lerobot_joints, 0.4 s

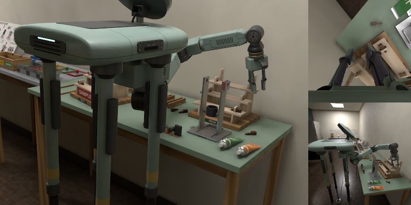R joints -22 112 70 95 77 97 54, 690 -269 205, 22 -12 -97, -72 65 -24, 35. Torso joints 617. Base. Camera -803 -830 594, 75 58 -31, 62 -78 6
{"j1.pos": -21.8, "j2.pos": 111.6, "j3.pos": 70.5, "j4.pos": 94.6, "j5.pos": 77.3, "j6.pos": 96.9, "j7.pos": 54.2, "grip.pos": 30, "t1.pos": 616.9, "forward.pos": 0.0, "left.pos": 0.0, "turn_left.pos": 0.0}

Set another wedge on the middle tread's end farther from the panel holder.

{"j1.pos": -22.4, "j2.pos": 111.9, "j3.pos": 70.8, "j4.pos": 96.6, "j5.pos": 77.3, "j6.pos": 95.3, "j7.pos": 44.2, "grip.pos": 30, "t1.pos": 617.0, "forward.pos": 0.0, "left.pos": 0.0, "turn_left.pos": 0.0}
